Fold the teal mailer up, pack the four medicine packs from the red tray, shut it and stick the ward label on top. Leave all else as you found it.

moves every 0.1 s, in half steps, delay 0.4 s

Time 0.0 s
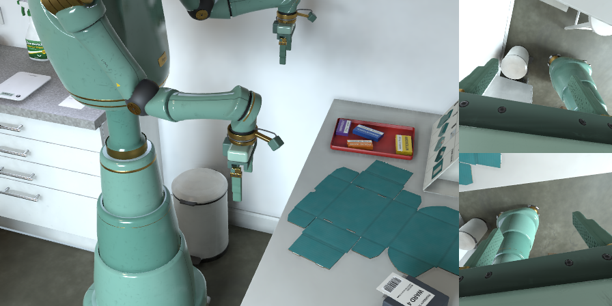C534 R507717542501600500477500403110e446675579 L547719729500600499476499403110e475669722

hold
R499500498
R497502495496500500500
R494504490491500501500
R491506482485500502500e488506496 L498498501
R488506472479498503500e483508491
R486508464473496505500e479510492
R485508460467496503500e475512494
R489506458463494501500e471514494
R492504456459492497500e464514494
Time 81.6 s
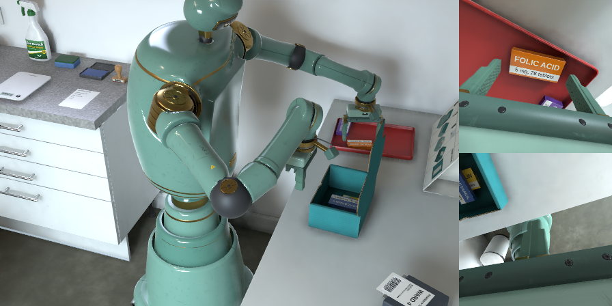C534 R544738567500600500459500409000e499704514 L610784689500600500400500506103e556724737

hold
hold
hold
hold
hold
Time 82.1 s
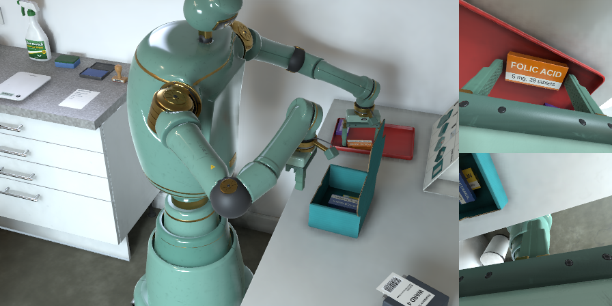C534 R544738567500600500459500409000e499704514 L610787690500600500400500506084e556725737

L497458495500496500500
L496418489500488500500
L492402479500476500500
L488406468500462500500
L483424456500448500500
L482442446500436500500
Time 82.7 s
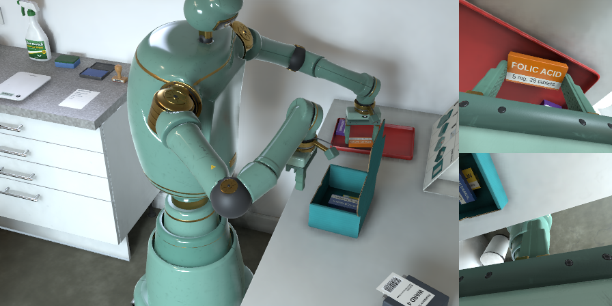C534 R544738567500600500459500409000e499704514 L610779689500600500400500502083e557721738

L477464439498430501500
L477478434498426501500
L474486429498430501500
L470488422498436501500
L464490412498448501500
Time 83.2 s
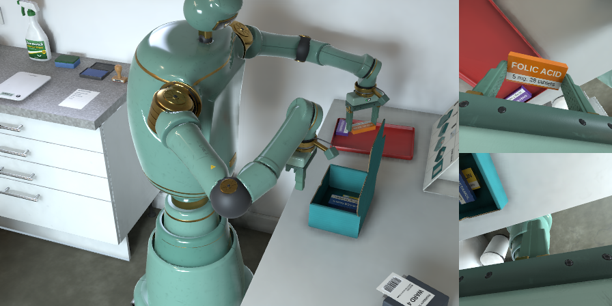C534 R544738567500600500459499409000e499704514 L606761677501600500411501455083e563713735

L460492403500458500500
L458496395499466498500e528504423
L459498392499474498500e524506416
L460502391498484501500e520504409
L463504387498490501500e513502401
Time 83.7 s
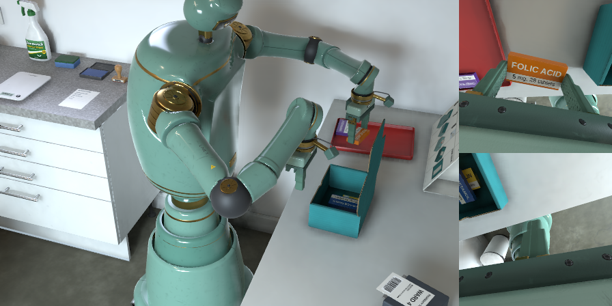C534 R544738567500600500459499409000e499704514 L598759655500600501446500416083e571710722

L465506388e507506398
L465506388e498506396
L465508388e491506396
L470506395e484502400
L481504432e488502437
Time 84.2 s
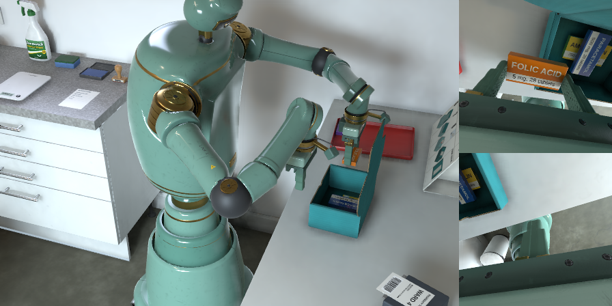C534 R544738567500600500459499409000e499704514 L588759626500600501459500409083e576711697

hold
hold
L499498503
L499504498
L502526492
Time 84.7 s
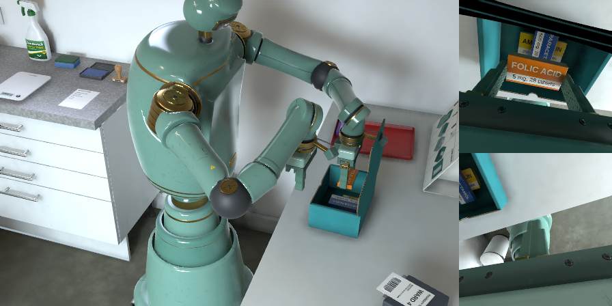C534 R544738566500600500459500409000e499704514 L582761605500600500459500409083e574712677

L503552486
L503564486
L502562492
L500556496
L500548500499500498514
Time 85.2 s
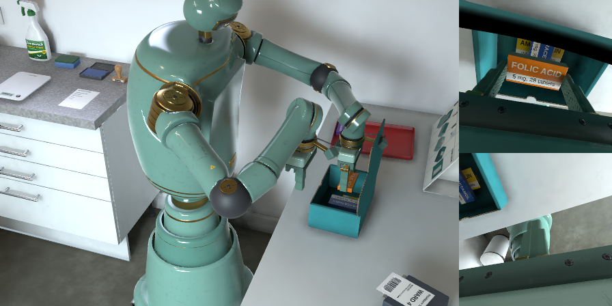C534 R544738567500600500459500409000e499704514 L583766604499600500459500409083e572715675

L501528502
hold
hold
L497492499
L495454503
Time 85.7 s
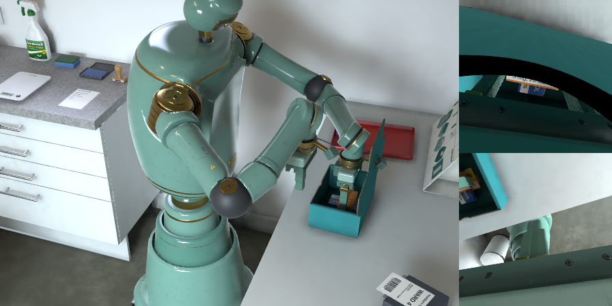C534 R544738566500600500459500409000e499704514 L583780602500600500459500409096e569722674

L492414510
L499408529
L506428550
L518454578e520480572
L526474598
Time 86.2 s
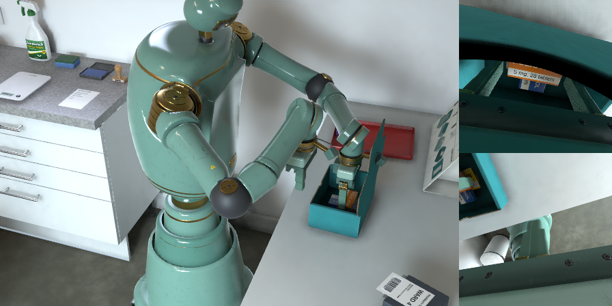C534 R544738566500600500459500409000e499704514 L582771603500600500459500409097e571718675

L532488612
L533490613
L531492614
L529494615501498502514e483498601
L527498615501496502500e477500598
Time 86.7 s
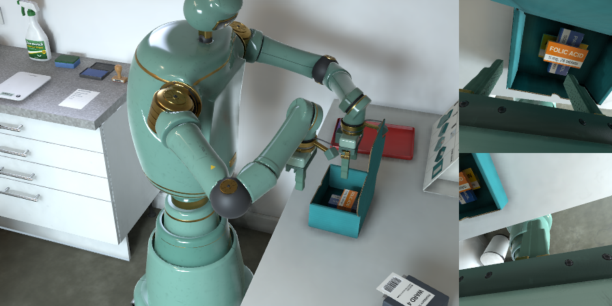C534 R544738567500600500459500409000e499704514 L587759624501600499459500409097e576712696

L526502617503496501500e471498596
L525504616503496501500
L520506616503496501500
L513510616500494500500
L506514615500494500500
